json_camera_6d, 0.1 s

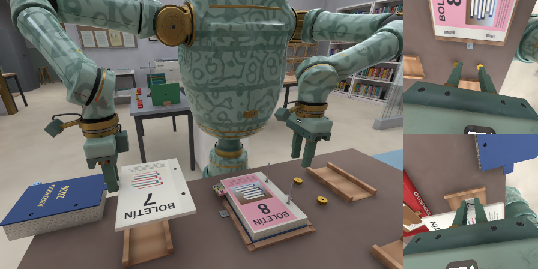R -194 105 444, 1 92 40, -29 -38 88, 17. L 265 62 541, 3 92 39, -15 -38 91, 38. Base. Camera 403, -3 -92 -40
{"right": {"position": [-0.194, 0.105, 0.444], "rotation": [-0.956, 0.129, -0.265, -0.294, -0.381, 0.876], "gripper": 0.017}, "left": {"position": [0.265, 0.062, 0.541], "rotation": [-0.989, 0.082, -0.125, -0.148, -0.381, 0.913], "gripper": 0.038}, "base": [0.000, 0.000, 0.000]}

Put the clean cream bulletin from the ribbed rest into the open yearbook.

{"right": {"position": [-0.143, 0.094, 0.454], "rotation": [-0.955, 0.143, -0.259, -0.294, -0.381, 0.877], "gripper": 0.007}, "left": {"position": [0.265, 0.062, 0.541], "rotation": [-0.989, 0.082, -0.126, -0.148, -0.380, 0.913], "gripper": 0.038}, "base": [0.000, 0.000, 0.000]}
